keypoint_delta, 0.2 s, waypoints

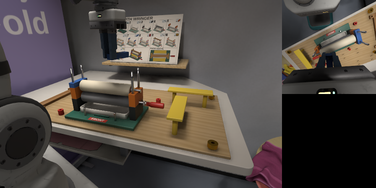R -98 65 506, -2 100 1, -76 -2 65, 21. Camera 299, -1 36 93, 100 2 0

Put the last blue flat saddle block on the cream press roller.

R538503478497500511507501486
